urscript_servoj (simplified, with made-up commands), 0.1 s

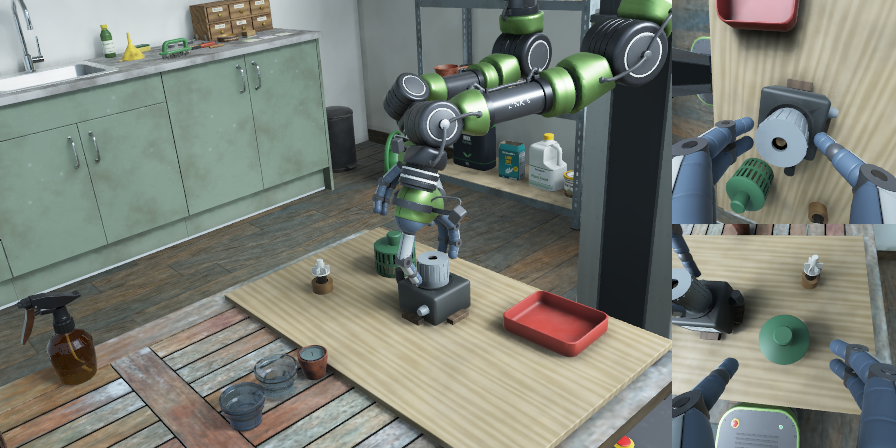R joints 5 -10 102 47 -77 61, 505 -165 877, 52 7 -85, 13 -99 0, 100, tips 0 -59 146, 12 58 147, -12 58 147. L joints -24 30 56 -13 -62 -150, 609 -6 861, -23 0 -97, 97 3 -23, 65, tips 0 42 146, 12 -41 147, -12 -41 147. Torso joints 725. Camera 1341 673 1381, -57 -72 -40, -75 65 -10
right: servoj([0.0907, -0.1685, 1.7824, 0.8247, -1.3468, 1.0682])
right: rq_move(53)
right: set_thumb([0.000, -0.059, 0.146])
right: set_index([0.012, 0.058, 0.147])
right: set_middle([-0.012, 0.058, 0.147])
left: servoj([-0.4200, 0.5191, 0.9745, -0.2285, -1.0772, -2.6255])
left: rq_move(123)
left: set_thumb([0.000, 0.042, 0.146])
left: set_index([0.012, -0.041, 0.147])
left: set_middle([-0.012, -0.041, 0.147])
set_torso([0.725])

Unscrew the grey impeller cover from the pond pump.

right: servoj([0.0886, -0.1680, 1.7825, 0.8241, -1.3456, 1.0702])
right: rq_move(51)
right: set_thumb([0.000, -0.060, 0.146])
right: set_middle([-0.012, 0.059, 0.147])
left: servoj([-0.4192, 0.5148, 0.9848, -0.2277, -1.0828, -2.6276])
left: rq_move(122)
left: set_thumb([0.000, 0.041, 0.146])
left: set_index([0.012, -0.040, 0.147])
